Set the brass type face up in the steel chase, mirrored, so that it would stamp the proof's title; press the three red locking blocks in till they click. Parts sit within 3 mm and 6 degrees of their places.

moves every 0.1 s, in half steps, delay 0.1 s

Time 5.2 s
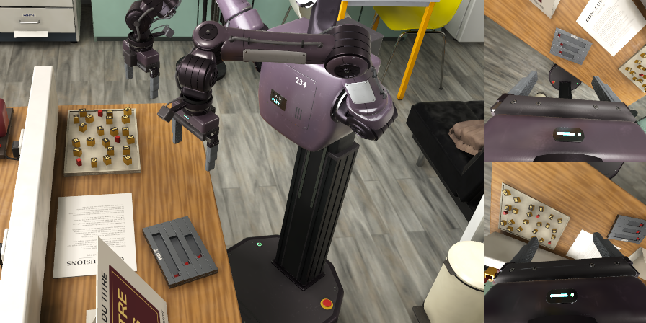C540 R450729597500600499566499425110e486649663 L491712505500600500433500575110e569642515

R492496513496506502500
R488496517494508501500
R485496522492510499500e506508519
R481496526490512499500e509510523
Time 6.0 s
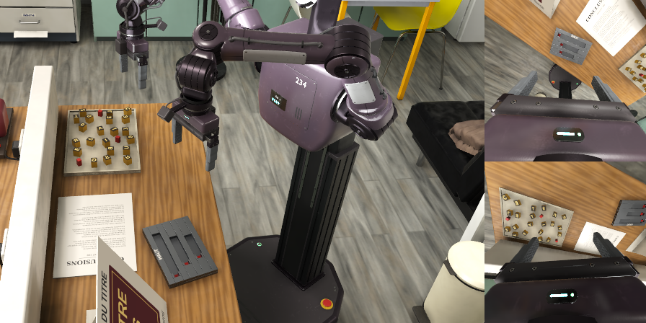C540 R441729607501599485552487416110e490657676 L491712505500600500433500575110e569642515

R482514534485516494500e502538534
R482520532483516494500e502544536
R485526528483514494500e498550534
R487532523483512492500e494554530
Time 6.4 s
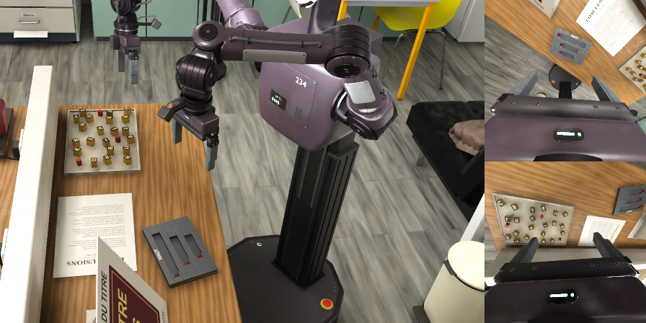C540 R437732614503596474542475413110e491664683 L491712505500600500433500575110e569642515

R492538517483510490500e491558525
R493544507483508490500e487562521
R496548498485506490500e482566516
R501552488485504488500e477564507
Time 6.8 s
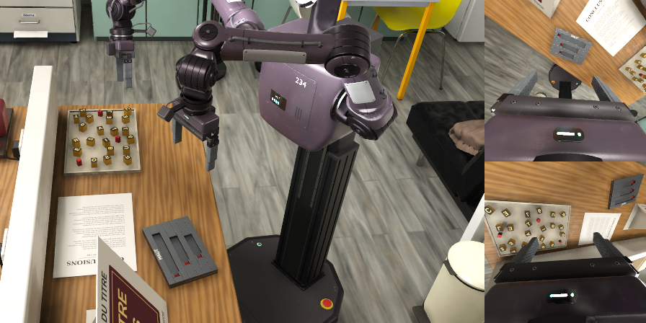C540 R434743616509591459533459415110e489680690 L491712505500600500433500575110e569642515

R505552478485500488500e472564499
R508554469487496488500e467564492
R511552459489494489500e462560481
R512550453493492491500e460554477
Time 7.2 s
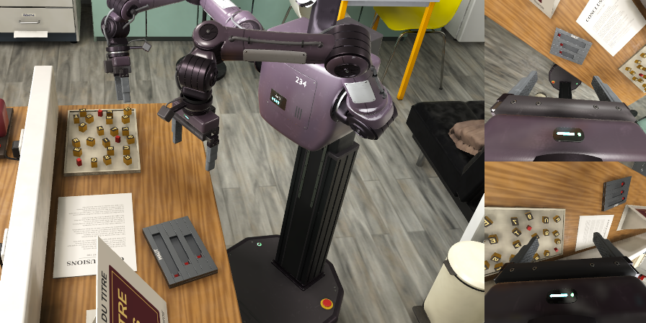C540 R435755610518585451530447420110e483693689 L491712505500600500433500575110e569642515

R514546447495488493500e455548469
R515540445497486494500
R513536445498484496500
R514534447502482498500e457524455
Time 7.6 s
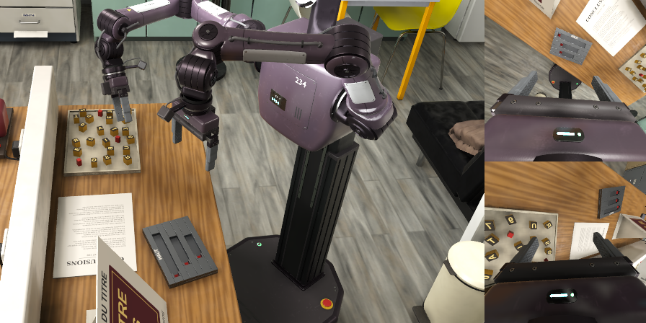C540 R437765598528582451535444425110e474702682 L491712505500600500433500575110e569642515

R512528451506482503500e459512453
R505520456507482505500e461498451
R502516464509482507500e466490450
R495510471513484510500e466478450
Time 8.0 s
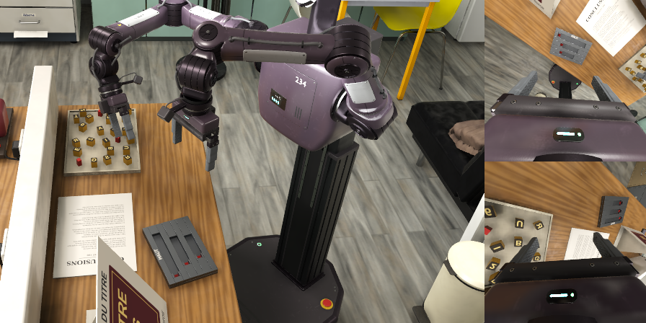C540 R438770589532585458545448428110e467703674 L491712505500600500433500575110e569642514

R490508481515484512500e470474448
R483502488514486514500e475470455
R481498494514488516500e481466453
R474492499516488516500e483462458
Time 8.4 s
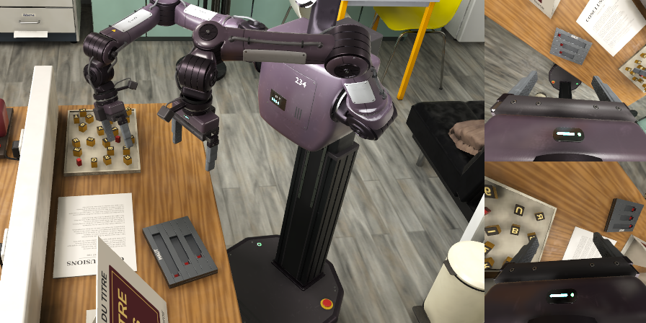C540 R434772585527592473559462429110e460696662 L491712505500600500433500575110e569642515

R469488506516490516500e487460458
R467484510516492518500e492458465
R466480514516494518500e496460469
R466476518514496516500e497464471
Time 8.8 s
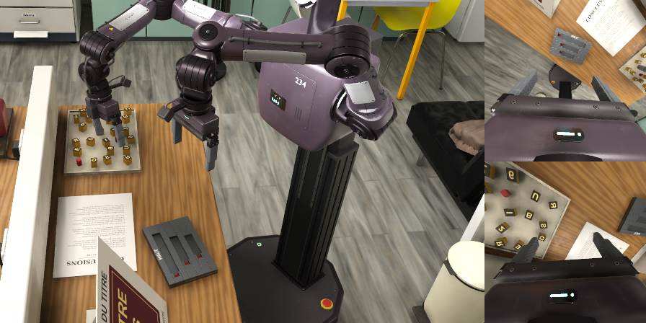C540 R427769586518597485567477430110e459689657 L491712505500600500433500575110e569642515

R466476518512498516500e499466474
R470476519512498516500e503464478
R474476519511498513500e503468478
R476476517509500511500e502474480
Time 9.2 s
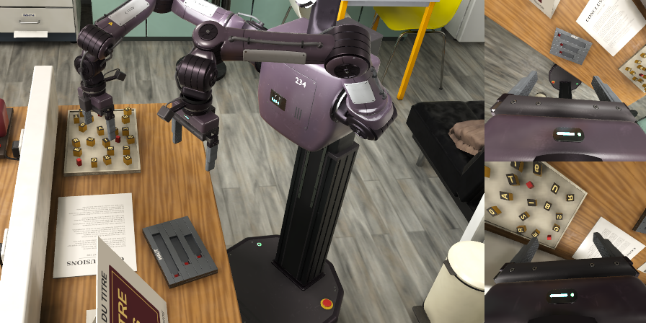C540 R419764590507600494570491430110e459681653 L491712505500600500433500575110e569642515

R482480514509500509500e502480484
R486484512507500507500e502484486
R491488507504500504500
R498494504502500502500
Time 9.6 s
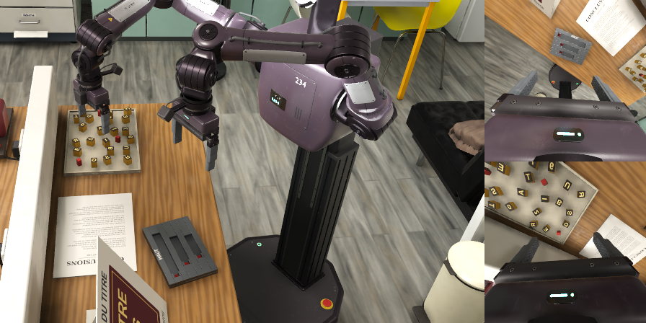C540 R415761593501600500571499429110e460676650 L491712505500600500433500575110e569642515

R502496502
hold
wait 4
R508496499
hold
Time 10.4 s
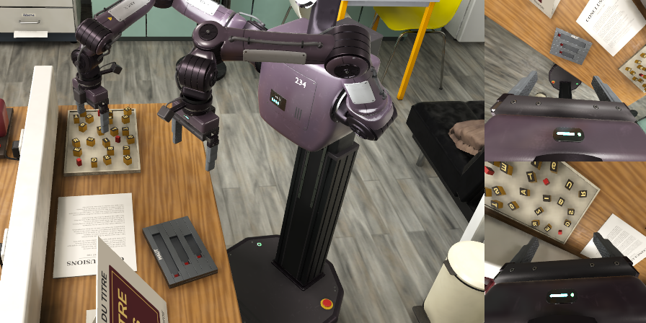C540 R415760594500600500571500429110e460676650 L491712505500600500433500575110e569642515

hold
hold
R495500507500500500460 L511502495
R486506514500502500460 L524506485
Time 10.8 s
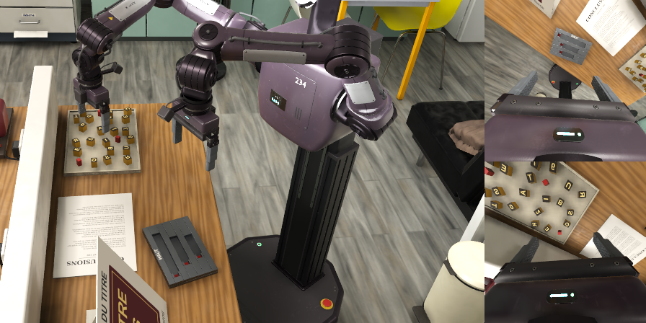C540 R415760594500600500571500429110e461676651 L491712505500600500433500575110e569642515

R470516531500504500460 L548512465
R452526547500506502500 L573518446
R441536555500508502460 L595526429e575502448
R439544555500508500460e486532484 L608530420e586506452
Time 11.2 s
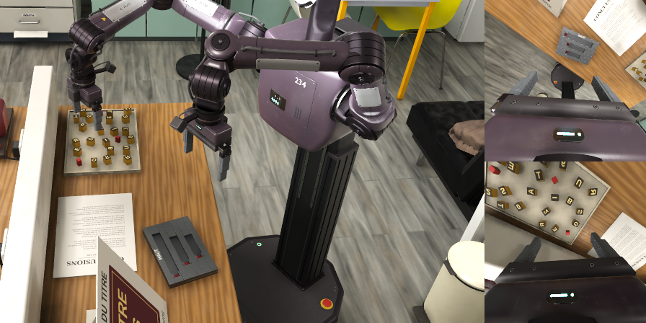C540 R406765602500600500568500427086e459679651 L503715496500600500434500575110e584642504

R448548548500506500460e484542482 L610530418e586512458
R462550536500504502461e486540484 L610530418e581516465
R480550520e488534486 L610530418e578518471
R495550507e491534489 L608530418e571522476
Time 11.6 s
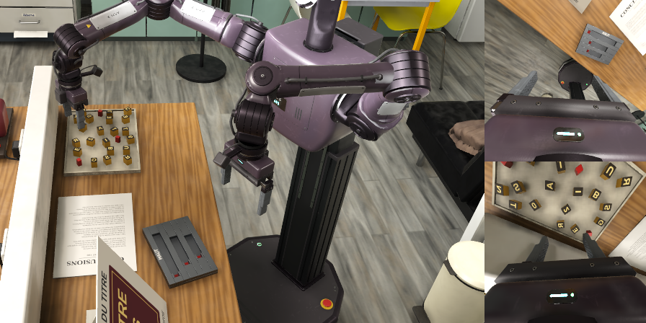C540 R396775610501600500565499424062e457686649 L524721480500600500433500575110e599644497

R502550502 L599526427e561530475
R504548502 L584522439e548538469
R502538500e493528489 L553514460e527530477
R502530500e495526491 L527506479e508516487
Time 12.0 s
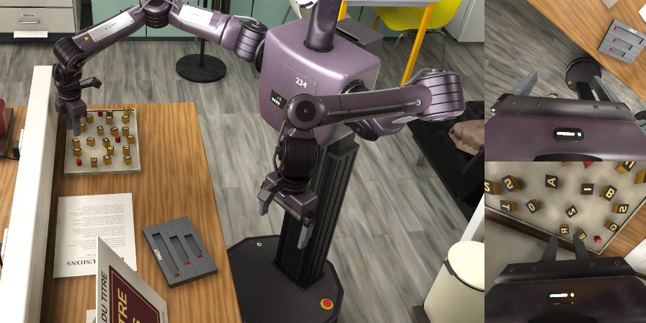C540 R395787612500600500565500424031e455694648 L546728463500600501434499575110e617653490

R502518502500502500500 L511500493
R502508502 L504498500
hold
hold
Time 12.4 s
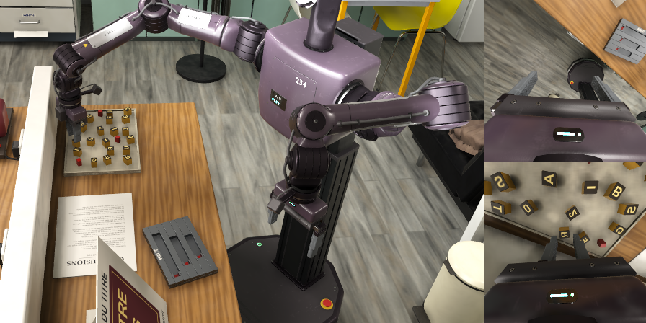C540 R395791612500600500565500424031e455695647 L548729461500600500434500575110e618654490

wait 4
L504498500
hold
hold
hold
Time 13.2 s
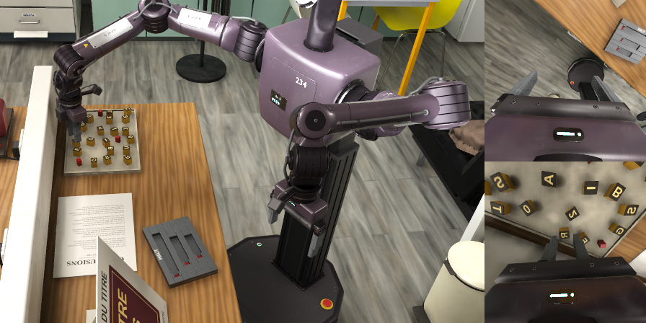C540 R395791611500600500565500424031e455695647 L548728461500600500433500575110e618653490

R502506502
R500514502
R502518502
R502518500
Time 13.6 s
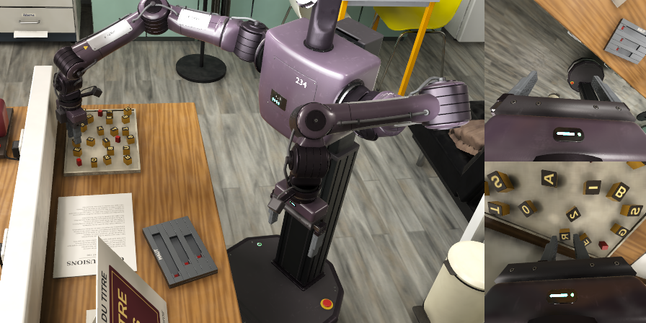C540 R394793612500600500565500424031e455696647 L548728461500600500433500575110e618653490

R502516500e495518493
R502510500e497516494
Re499510492
L504498500
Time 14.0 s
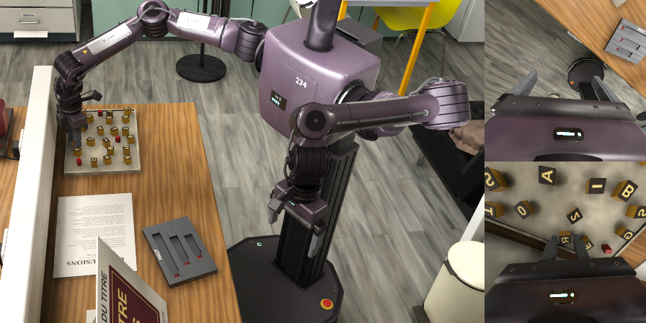C540 R394797612500600500565500424031e455699646 L548728461500600500433500575110e618654490

R504498500
hold
R502498500500500500469
hold
hold
